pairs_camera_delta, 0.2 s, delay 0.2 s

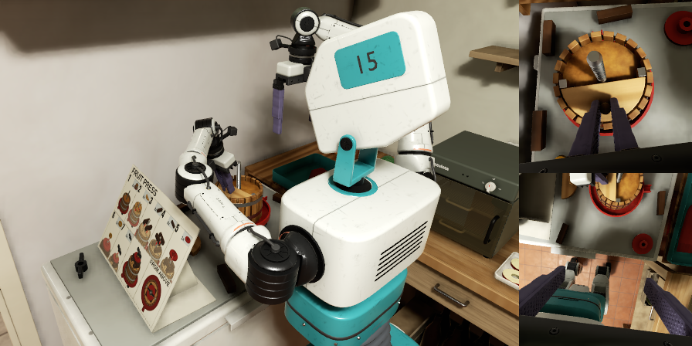R 99 -135 1074, -4 88 47, 75 -29 59, 128. L -107 51 1356, 20 70 68, 76 33 -56, 17. Base. Camera 861, 4 -88 -47

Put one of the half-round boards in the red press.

R: position x=+0 y=+0 z=+0 | L: position x=+0 y=+2 z=+0 rotation rx=-0.4 ry=-0.1 rz=+0.2 grip=+13 | base forward=+0 left=+0 turn_left=+0.0
